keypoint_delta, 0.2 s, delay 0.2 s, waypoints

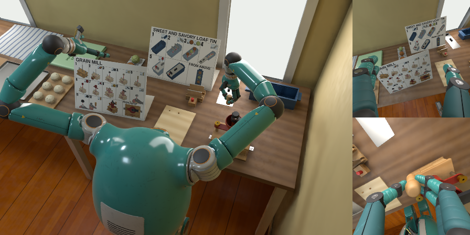R 209 1132 1035, 1 100 -4, 69 -3 -73, 12, tips 0 -15 144, 12 15 146, -12 14 146. L -390 826 1076, 35 61 71, 81 18 -56, 126, tips 0 75 145, 12 -74 147, -12 -74 147. Base. Camera 1338, -3 77 63, 100 4 0

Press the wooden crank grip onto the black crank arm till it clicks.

R579450404519500488485500496t500520490i500484493m500483493 L500501499501499502500498501 B500500500
